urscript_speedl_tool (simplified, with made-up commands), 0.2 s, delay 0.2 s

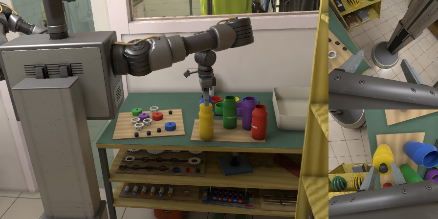R 150 630 1451, 0 100 0, 0 0 100, 37. L -424 541 1429, 37 77 -53, -82 0 -57, 95. Base. Camera 830, -3 41 91, 100 7 0

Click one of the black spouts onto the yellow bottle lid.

right: speedl(in_tool([0.001, -0.003, -0.028, 0.00, 0.00, 0.00]), a=5)
right: rq_move(169)
left: speedl(in_tool([0.000, 0.000, 0.000, 0.00, 0.00, 0.00]), a=5)
left: rq_move(35)
set_base([0.000, 0.000, 0.00])
